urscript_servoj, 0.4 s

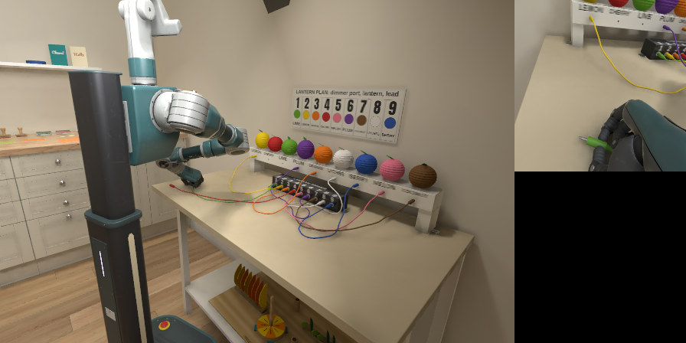R joints 68 -5 -112 101 -148 107 -7, 409 157 -4, 35 29 -89, 64 -77 0, 0, tips 18 35 105, 19 56 107, 6 44 66, -10 40 59, -21 40 53. Torso joints 699. Base. Camera -511 -707 442, 84 47 -29, 49 -87 2
servoj([1.1917, -0.0907, -1.9572, 1.7686, -2.5913, 1.8762, -0.1276])
rq_move(255)
set_thumb([0.018, 0.035, 0.105])
set_index([0.019, 0.056, 0.107])
set_middle([0.006, 0.044, 0.066])
set_ring([-0.010, 0.040, 0.059])
set_little([-0.021, 0.040, 0.053])
set_torso([0.699])
set_base([0.000, 0.000, 0.0000])

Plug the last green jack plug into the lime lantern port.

servoj([1.1482, -0.0587, -1.8526, 1.8193, -2.6470, 1.9635, -0.2172])
set_thumb([0.018, 0.039, 0.104])
set_index([0.020, 0.052, 0.106])
set_middle([0.006, 0.045, 0.063])
set_ring([-0.010, 0.042, 0.056])
set_little([-0.021, 0.041, 0.051])
set_base([0.000, 0.000, 0.0001])
